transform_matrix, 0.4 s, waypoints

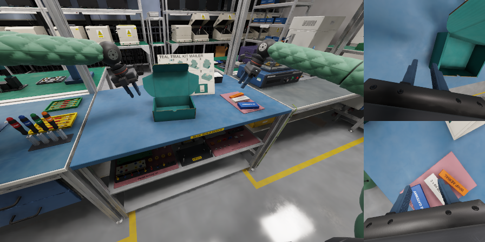R 853 -491 145, 10 32 -94, 97 -25 2, 60. L 788 145 152, 14 -26 -96, -1 -97 26, 30. Base. Head -8 38. Camera 147 -14 456, 77 -11 -62, -14 -99 0
right matrix: 0.230 0.968 0.101 0.853 0.915 -0.251 0.315 -0.491 0.330 0.020 -0.944 0.145; gripper: 0.060
left matrix: 0.991 -0.010 0.135 0.788 0.026 -0.965 -0.261 0.145 0.133 0.262 -0.956 0.152; gripper: 0.030
base: 0.000 0.000 0.000
head: -0.139 0.663

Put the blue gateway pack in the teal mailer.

right matrix: -0.185 0.981 -0.062 0.885 0.921 0.196 0.336 -0.589 0.342 0.005 -0.940 0.142
left matrix: 0.991 -0.010 0.135 0.788 0.026 -0.965 -0.260 0.147 0.133 0.261 -0.956 0.150
base: 0.000 0.000 -0.001
